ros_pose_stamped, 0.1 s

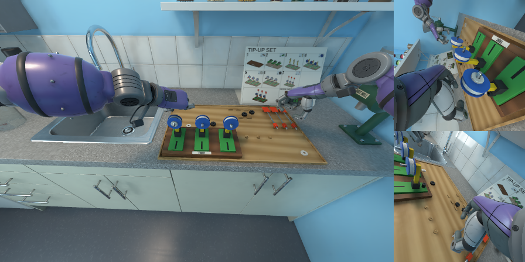R 579 -329 119, 0 0 -100, 82 57 0, 20, tips 17 23 106, 17 72 108, 6 44 74, -10 40 66. L 589 88 129, 67 7 -74, -15 99 -4, 20, tips 17 -22 106, 17 -71 108, 6 -44 74, -10 -40 66. Base. Head 2 44. Camera 163 3 423, 72 3 -69, 4 -100 0
right_pose: {position: {x: 0.5794, y: -0.3291, z: 0.1186}, orientation: {x: 0.463, y: 0.887, z: 0.001, w: 0.002}}
right_gripper: {position: 0.0202}
right_thumb: {thumb_x: 0.0172, thumb_y: 0.0226, thumb_z: 0.1059}
right_index: {index_x: 0.0166, index_y: 0.0717, index_z: 0.1081}
right_middle: {middle_x: 0.0063, middle_y: 0.0438, middle_z: 0.0740}
right_ring: {ring_x: -0.0099, ring_y: 0.0403, ring_z: 0.0660}
left_pose: {position: {x: 0.5889, y: 0.0878, z: 0.1289}, orientation: {x: -0.077, y: 0.929, z: 0.008, w: 0.362}}
left_gripper: {position: 0.0204}
left_thumb: {thumb_x: 0.0165, thumb_y: -0.0221, thumb_z: 0.1061}
left_index: {index_x: 0.0169, index_y: -0.0714, index_z: 0.1077}
left_middle: {middle_x: 0.0061, middle_y: -0.0436, middle_z: 0.0742}
left_ring: {ring_x: -0.0099, ring_y: -0.0402, ring_z: 0.0656}
base: {forward: 0.0000, left: 0.0000, turn_left: 0.000}
head: {pan: 0.036, tilt: 0.766}

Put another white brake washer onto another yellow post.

right_pose: {position: {x: 0.5794, y: -0.3291, z: 0.1182}, orientation: {x: 0.462, y: 0.887, z: 0.001, w: 0.002}}
right_gripper: {position: 0.0207}
right_thumb: {thumb_x: 0.0171, thumb_y: 0.0225, thumb_z: 0.1059}
right_index: {index_x: 0.0164, index_y: 0.0718, index_z: 0.1081}
right_middle: {middle_x: 0.0063, middle_y: 0.0438, middle_z: 0.0741}
right_ring: {ring_x: -0.0099, ring_y: 0.0399, ring_z: 0.0655}
left_pose: {position: {x: 0.6066, y: 0.0845, z: 0.1031}, orientation: {x: -0.092, y: 0.957, z: 0.008, w: 0.275}}
left_gripper: {position: 0.0205}
left_index: {index_x: 0.0169, index_y: -0.0717, index_z: 0.1072}
left_middle: {middle_x: 0.0061, middle_y: -0.0436, middle_z: 0.0743}
left_ring: {ring_x: -0.0099, ring_y: -0.0398, ring_z: 0.0652}
base: {forward: 0.0001, left: 0.0000, turn_left: 0.000}
